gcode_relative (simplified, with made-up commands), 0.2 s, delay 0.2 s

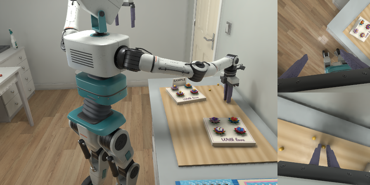R 556 -551 867, 5 -4 -100, -66 -75 0, 21. L 419 135 1280, 0 0 -100, 0 -100 0, 128. Base. Camera -710 -874 1560, 69 56 -46, 61 -79 -3

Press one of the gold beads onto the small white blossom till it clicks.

T1 G91 G1 X0.0 Y-0.1 Z-0.6 A0.0 B0.0 C0.0 S0.0
